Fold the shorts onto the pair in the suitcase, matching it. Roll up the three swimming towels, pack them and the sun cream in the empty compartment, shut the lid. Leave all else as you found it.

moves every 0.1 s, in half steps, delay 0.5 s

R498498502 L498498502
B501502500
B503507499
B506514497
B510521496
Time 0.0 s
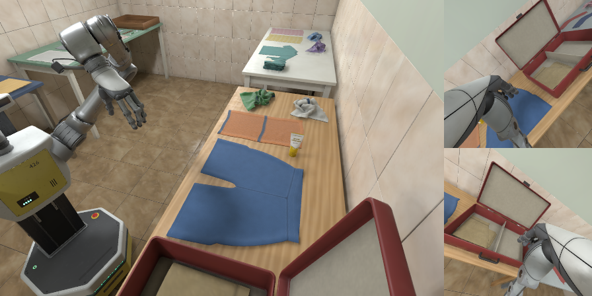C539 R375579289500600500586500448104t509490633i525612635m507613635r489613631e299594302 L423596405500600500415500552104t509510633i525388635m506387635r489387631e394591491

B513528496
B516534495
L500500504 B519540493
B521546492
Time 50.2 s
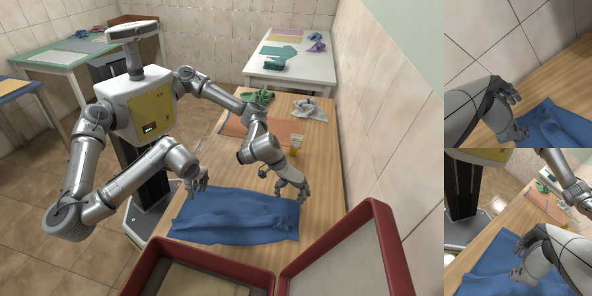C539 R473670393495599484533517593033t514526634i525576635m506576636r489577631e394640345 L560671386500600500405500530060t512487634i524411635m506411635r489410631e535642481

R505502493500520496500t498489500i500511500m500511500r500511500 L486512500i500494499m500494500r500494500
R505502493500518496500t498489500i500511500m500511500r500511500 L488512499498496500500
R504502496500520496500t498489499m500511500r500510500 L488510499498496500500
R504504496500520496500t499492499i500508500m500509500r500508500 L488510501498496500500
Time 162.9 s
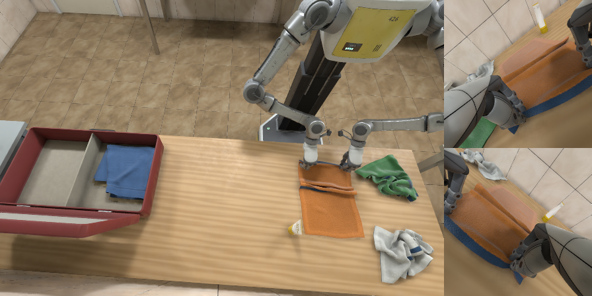C563 R614773365500600499494499400000t517540635i526553635m507556636r489552631e540706434 L663773362500600499506501600001t517460635i526444636m507442636r489449632e737674378

Rt506545475 Lt506456475
Rt506545475 Lt506456475
Rt506545475 Lt506456475
Rt506545475 Lt506456475
Rt506545475 Lt506456475
Rt506545475 Lt506456475
Rt506545475 Lt506456475
Rt506545475 Lt506456475
Rt506545475 Lt506456475
Rt506545475 Lt506456475
Rt506545475 Lt506456475
Rt506545475 Lt506456475
R500502502t506545475 L502502502t506456475
R499496506t506545475 L501496504t506456475
R501490508498500500500t506545475 L501490508498500500500t506456475
R500482512494500501500t506545475i493475487 L502482512496500499500t506456475e501494496
R502472516494500501500t506545475 L502474516494502501500t506456475e503490496
R503470523492500501500t506545475 L501470520492502501500t506456475e504494499
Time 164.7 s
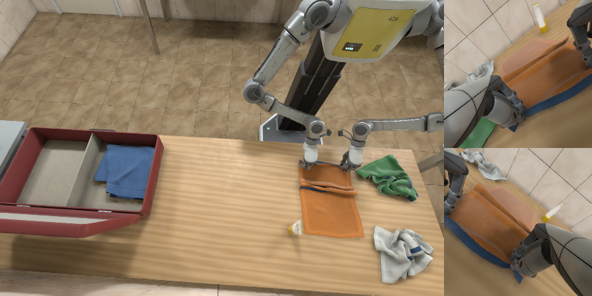C563 R614773365500600499494499400000t517540635i525553635m509557636r489552631e540706434 L663773363500600499506501600000t517458635i526444636m509441636r489449632e737674378

R503472527492500501500t506545475 L503472527492500501500t506456475
R502482531494500499500t506545475 L502482529494500499500t506456475
R502492531496500499500t506545475e496502514 L502494529t506456475
R502498533t506545475e496502512 L502500533498500500500t506456475
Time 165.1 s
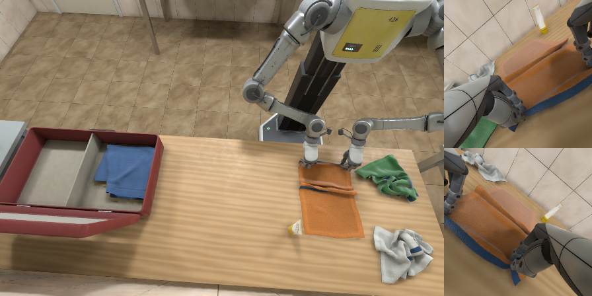C563 R614771367500600497494497400000t517540635i525553636m509557636r489552631e539706436 L663771364500600497506503600000t517458635i526444636m509441636r489449632e738674377

R504502535t506545475e500504516 L504500535t506456475
R503500537500502500500t506545475e499504520 L503498537t506456475
R503498539t506545475 L503498539t506456475
R502500543t506545475 L505500541t506456475e499514508
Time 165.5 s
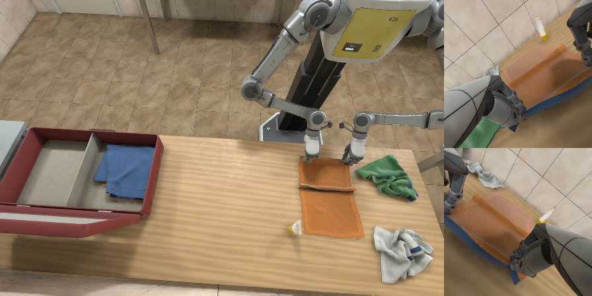C563 R615765371499600492494492400000t517540635i525553635m509557636r489552631e537706440 L663766368499600492506508600000t517458635i526444636m509441636r489449632e739674378

R504500543t506545475 L504500543500502500500t506456475e497514508
R503500539t506545475 L503500537t506456475e499514508
R504500533t506545475 L502500533t506456475e499512508
R503500527t506545475 L503500527t506456475
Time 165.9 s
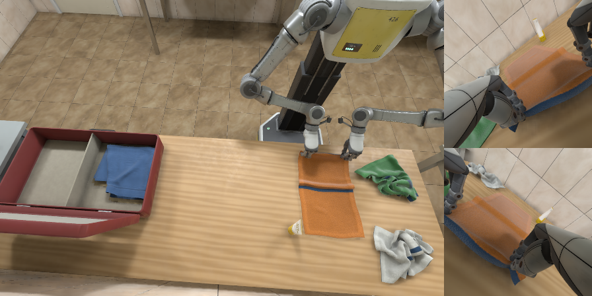C563 R615765379500600491493491401000t517540635i525553635m509557636r489552631e537707444 L664765376499600491506509599000t517458635i526444636m509441636r489449632e739677380

R501498520t506545475 L502500518t506456475
Rt506545475 L501500510t506456475
Rt506545475 Lt506456475
Rt506545475 Lt506456475
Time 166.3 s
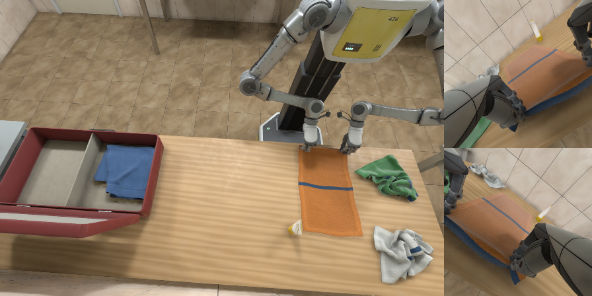C563 R616765388499600491493491401000t517540635i525553635m509557636r489552631e536708450 L665765384499600491507509599000t517458635i526444636m509441636r489449632e739680382

Rt506545475 Lt506456475
R502498502t506545475 Lt506456475
Rt506545475 Lt506456475
R500498502502500500500t506545475 L502496500504500501500t506456475
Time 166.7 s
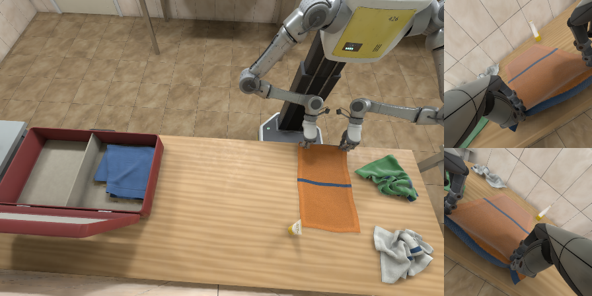C563 R616765392500600491493491401000t517540635i525553635m509557636r489552631e536709452 L665765388499600491507509599000t517458635i526444636m509441636r489449632e739682383

R500496500508500501500t506545475 L501492496508500499500t506456475
R500492498514500500500t506545475 L499488492514500498500t506456475
R501488496518500498500t506545475 L499486490518500498500t506456475
R501488494525500497500t506545475 L500484486524500499500t506456475e511454475
R499488492533500498500t506545475 L501482480531500498500t506456475e510440469
